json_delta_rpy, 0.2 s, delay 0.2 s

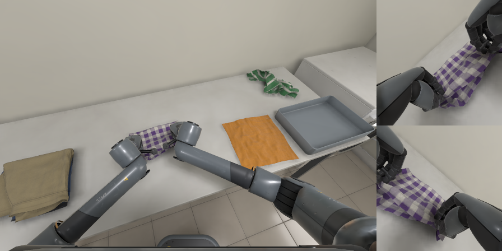R 553 52 855, 3 2 -100, 93 36 3, 0, tips 17 44 121, 24 58 124, 6 57 124, -13 53 121. L 488 216 855, 2 2 -100, -96 -26 -2, 0, tips 16 -45 121, 24 -57 124, 6 -55 124, -13 -51 121. Base. Head 0 52. Camera 126 0 1504, 62 0 -78, 0 -100 0

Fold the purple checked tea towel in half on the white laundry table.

{"right": {"position": {"x": 0.1, "y": 0.1, "z": -12.5}}, "left": {"position": {"x": 0.2, "y": 0.3, "z": -12.5}}}
